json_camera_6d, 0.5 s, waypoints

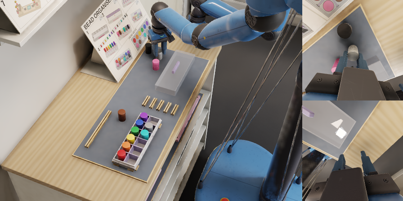R 204 -270 1997, 1 69 73, -37 -67 64, 46. L 38 -221 1993, 1 69 72, 93 -27 25, 29. Base. Camera 1344, -1 -69 -72
{"right": {"position": [0.204, -0.270, 1.997], "rotation": [-0.931, 0.271, -0.245, -0.365, -0.672, 0.644], "gripper": 0.046}, "left": {"position": [0.038, -0.221, 1.993], "rotation": [-0.369, -0.669, 0.645, 0.929, -0.272, 0.250], "gripper": 0.029}, "base": [0.000, 0.000, 0.000]}

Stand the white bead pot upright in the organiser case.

{"right": {"position": [0.204, -0.270, 1.997], "rotation": [-0.931, 0.271, -0.245, -0.365, -0.672, 0.644], "gripper": 0.046}, "left": {"position": [0.035, -0.238, 1.941], "rotation": [-0.369, -0.670, 0.644, 0.929, -0.272, 0.250], "gripper": 0.000}, "base": [0.000, 0.000, 0.000]}
